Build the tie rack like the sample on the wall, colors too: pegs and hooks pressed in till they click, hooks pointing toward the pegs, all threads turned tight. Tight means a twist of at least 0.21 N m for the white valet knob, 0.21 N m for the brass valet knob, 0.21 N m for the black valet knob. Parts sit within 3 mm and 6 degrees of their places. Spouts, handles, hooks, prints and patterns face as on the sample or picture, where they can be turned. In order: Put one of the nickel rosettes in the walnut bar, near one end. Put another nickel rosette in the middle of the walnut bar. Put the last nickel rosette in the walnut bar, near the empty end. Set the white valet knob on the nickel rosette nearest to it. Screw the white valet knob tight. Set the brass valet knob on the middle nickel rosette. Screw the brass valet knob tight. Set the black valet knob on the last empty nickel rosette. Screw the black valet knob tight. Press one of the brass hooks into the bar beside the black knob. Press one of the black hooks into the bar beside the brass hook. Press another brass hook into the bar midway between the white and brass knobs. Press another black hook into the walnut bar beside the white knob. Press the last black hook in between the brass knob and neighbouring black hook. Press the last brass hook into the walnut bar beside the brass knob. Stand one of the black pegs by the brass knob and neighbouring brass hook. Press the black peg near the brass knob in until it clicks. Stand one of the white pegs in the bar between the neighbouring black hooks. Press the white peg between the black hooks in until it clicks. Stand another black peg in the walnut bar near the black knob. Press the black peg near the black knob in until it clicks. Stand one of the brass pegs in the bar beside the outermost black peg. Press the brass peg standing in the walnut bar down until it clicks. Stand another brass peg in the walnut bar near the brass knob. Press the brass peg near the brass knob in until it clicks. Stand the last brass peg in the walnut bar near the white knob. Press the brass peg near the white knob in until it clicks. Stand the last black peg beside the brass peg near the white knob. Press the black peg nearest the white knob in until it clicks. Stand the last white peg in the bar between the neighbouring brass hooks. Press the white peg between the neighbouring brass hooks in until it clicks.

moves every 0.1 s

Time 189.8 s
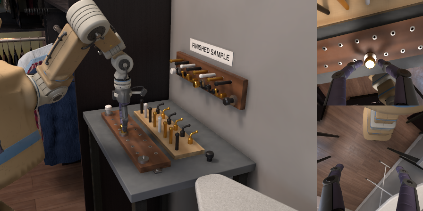C521 R408580382500600500559500581126t500426646i500574647e351516375 L467626526500600500534500406036t500527646i500474647e449528480

L499499500500447500500e499500500
L499498500500448499500
L498498500500448499500
L498498500500446500500e500500499
L499499500500446501500
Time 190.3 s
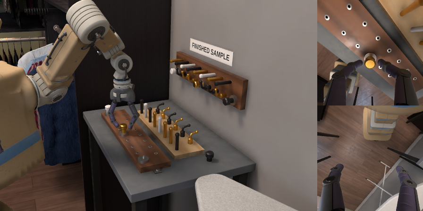C521 R408580382500600500559500581126t500426646i500574647e351517375 L467626526500600500598500478036t500527646i500474647e449528480

L499499500500447500500
L499498500500446500500e500500499
L498498499500446500500
L498498499500447500500
L499499500500448500500e500499499
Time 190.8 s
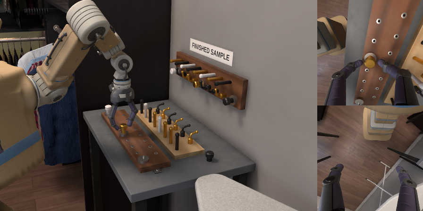C521 R408580382500600500559500581126t500426646i500574647e351517375 L467626526500600500571500570036t500527646i500474647e449528480

L499499500500446500500
L499498500500446500500
L498498500500447500500e500500499
L498499500500447500500
L499499500500447500500
